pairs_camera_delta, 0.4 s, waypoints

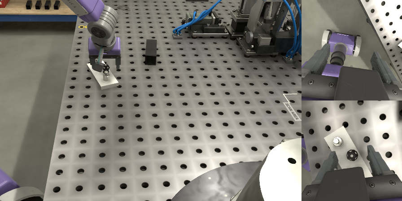R -149 -121 1090, -9 40 91, 99 -2 11, 68. L -392 -440 1161, -5 79 61, 77 41 -48, 94. Camera 616, 5 -79 -61

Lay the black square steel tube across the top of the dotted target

R: position x=+42 y=-51 z=+9 rotation rx=-5.3 ry=+1.9 rz=+1.0 | L: position x=-1 y=+0 z=+0
